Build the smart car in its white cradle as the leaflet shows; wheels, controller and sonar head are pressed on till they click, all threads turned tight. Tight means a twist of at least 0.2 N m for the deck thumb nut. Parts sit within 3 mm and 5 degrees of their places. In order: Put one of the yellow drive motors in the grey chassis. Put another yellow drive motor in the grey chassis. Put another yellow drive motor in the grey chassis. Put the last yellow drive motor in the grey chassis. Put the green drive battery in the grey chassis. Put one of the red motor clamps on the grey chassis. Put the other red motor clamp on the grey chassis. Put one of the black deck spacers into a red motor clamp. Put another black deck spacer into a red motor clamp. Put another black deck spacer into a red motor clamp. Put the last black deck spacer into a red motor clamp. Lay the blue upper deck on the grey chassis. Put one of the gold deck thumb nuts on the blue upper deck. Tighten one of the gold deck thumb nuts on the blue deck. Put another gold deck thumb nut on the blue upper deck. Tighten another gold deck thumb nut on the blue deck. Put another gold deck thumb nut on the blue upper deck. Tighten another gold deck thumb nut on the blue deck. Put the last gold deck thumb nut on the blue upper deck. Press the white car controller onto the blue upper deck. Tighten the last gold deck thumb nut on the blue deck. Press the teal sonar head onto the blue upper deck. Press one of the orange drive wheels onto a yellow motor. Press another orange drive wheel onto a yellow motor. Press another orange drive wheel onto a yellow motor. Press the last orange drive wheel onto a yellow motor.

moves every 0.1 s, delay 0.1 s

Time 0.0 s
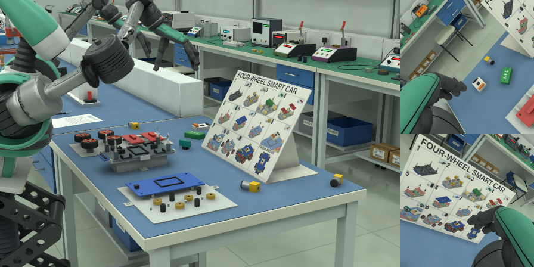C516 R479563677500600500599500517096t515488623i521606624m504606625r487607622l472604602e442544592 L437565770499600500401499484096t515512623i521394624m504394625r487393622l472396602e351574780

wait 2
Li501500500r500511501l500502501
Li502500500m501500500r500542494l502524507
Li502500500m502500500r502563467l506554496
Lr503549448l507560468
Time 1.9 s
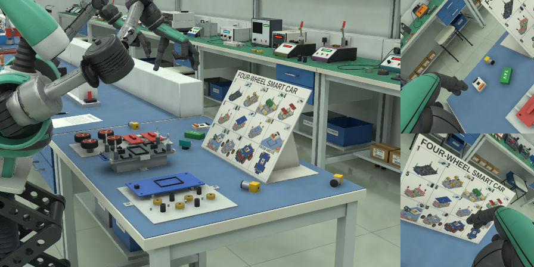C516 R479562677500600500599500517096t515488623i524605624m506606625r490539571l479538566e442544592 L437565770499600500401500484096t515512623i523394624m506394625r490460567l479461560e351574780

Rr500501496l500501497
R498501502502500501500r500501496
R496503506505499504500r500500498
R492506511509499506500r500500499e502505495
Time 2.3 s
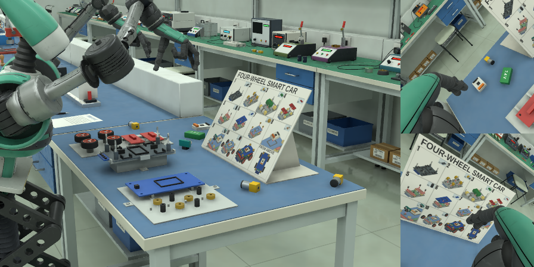C516 R479563677499600501598500517096t515488623i524605624m506606625r490540567l478539560e442544592 L437565770499600500401500484096t515512623i523394624m506394625r490460566l479461560e351574780

R489507515513499509500e502505494
R485507518517499512500e502506490
R481506521521500516500e503509488
R476503524524501520500e504512488
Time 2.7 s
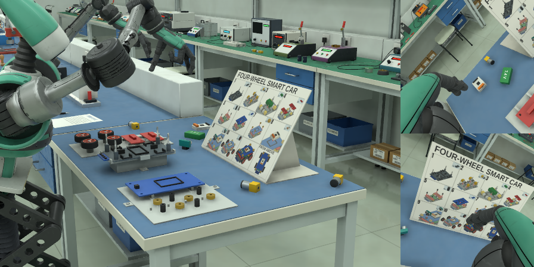C516 R474565683488598517598509520096t515488623i524605624m506606625r490540566l478539559e443546590 L437566770499600500401499484096t515512623i523394624m506394625r490460566l479461560e351574780

R471499526527502525500e504514486
R468493526529503530500e504515486
R467484524531505535500e503516483
R467475520532507540500e503518481
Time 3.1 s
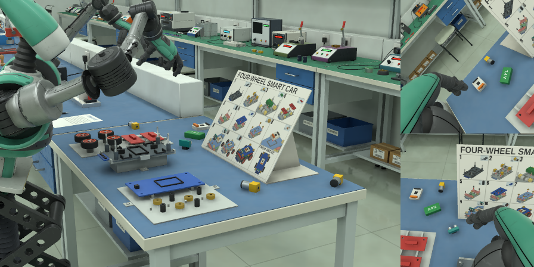C516 R462564695460576551592532524096t515488623i524605624m506606625r490540566l478539559e444551585 L437566770499600500401499484096t515512623i523394624m506394625r490460566l479461560e351574780

R470467515533509545500e502519480
R478459509533511551500e501520479
R488452502532512557500e500521479
R500449494531512562500e499523478
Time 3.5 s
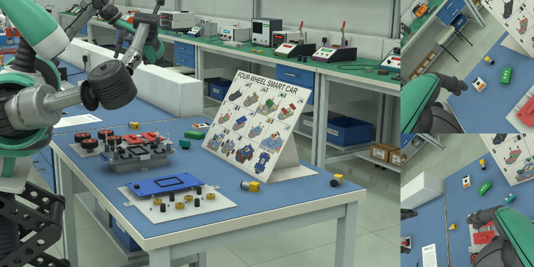C516 R451552703441524577571562535096t515488623i524605624m506606625r490540566l478539559e445558577 L437565770499600500401500484096t515512623i523394624m506394625r490460566l479461560e351574780

R514450485530512566500e497523477
R529455477528512570500e496523478
R542461469528511572500e494522477
R552469462529510572500
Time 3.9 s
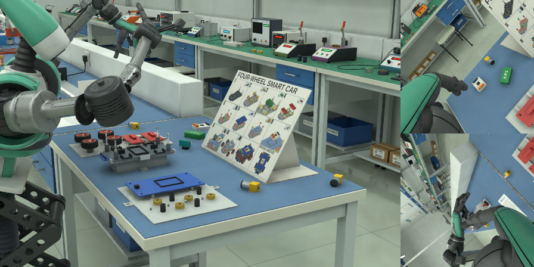C516 R456527698478439577506578563096t515488623i524605624m506606625r490540566l478539559e444566569 L437565770499600500401500484096t515512623i523394624m506394625r490460566l479461560e351574780

R558476456530510571500
R559485452530509570500
R556496449531509568500
R551509448530509566500
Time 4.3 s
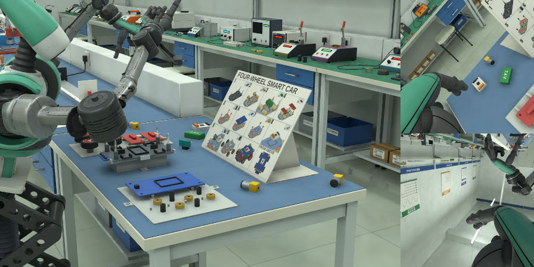C516 R481517680558431544462525589096t515488623i524605624m506606625r490540566l478539559e440573561 L437566770499600500401499484096t515512623i523394624m506394625r490460566l479461560e351574780

R543523450529509563500
R533533453528510561500e493511489
R522543457526511559500
R511550460524511556500
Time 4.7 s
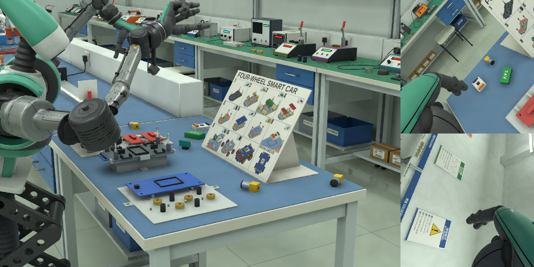C516 R500527658598492516482457589096t515488623i524605624m506606625r490540566l478539559e437576555 L437565770499600500401499484096t515512623i523394624m506394625r490460566l479461560e351574780

R502554462521513552500
R496557463517515549500
R491558464514517547500
R487558463512518544500
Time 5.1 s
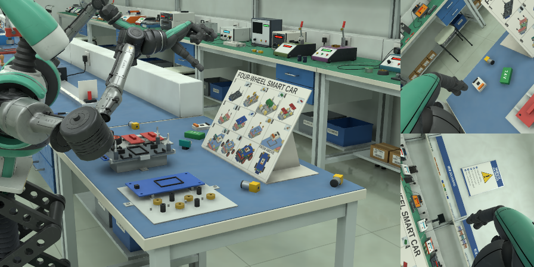C516 R501551642581557508537438569096t515488623i524605624m506606625r490540566l478539559e433580550 L437566770499600500401499484096t515512623i523394624m506394625r490460566l479461560e351574780

R484555463509519540500
R482551463506520535500
R481545466503520531500
R481538469502518527500
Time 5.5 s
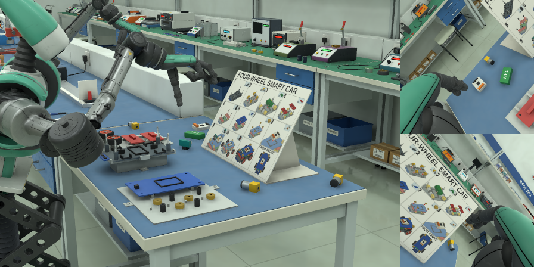C516 R493575627540592503581463545096t515488623i524605624m506606625r490540566l478539559e428582545 L437566770499600500401499484096t515512623i523394624m506394625r490460566l479461560e351574780

R482531473501516523500e493506493
R484523477500513518500
R487517483499510514500
R491511488499507509500
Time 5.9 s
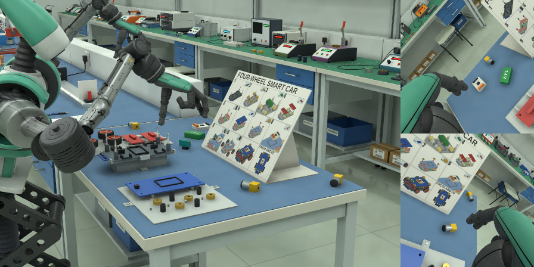C516 R484589616509600501597491524096t515488623i524605624m506606625r490540566l478539559e424583541 L437566770499600500401499484096t515512623i523394624m506394625r490460566l479461560e351574780

R494506494500504505500
R497502498
R499500500500500501500
hold
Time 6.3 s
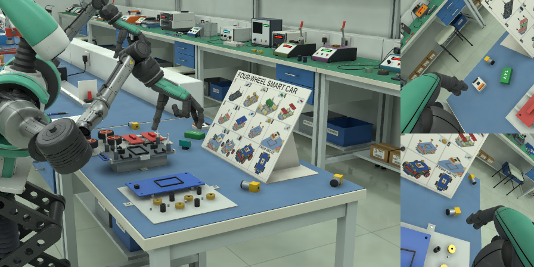C516 R481592613500600501599500517096t515488623i524605624m506606625r490540566l478539559e423583540 L437565770499600500401500484096t515512623i523394624m506394625r490460566l479461560e351574780

hold
L499507504500498500500t500497501i500506501m500503500
L497516508500496500500t500491501i500512501m500509500
L496532516500493500500t500488501i501514501m500512500
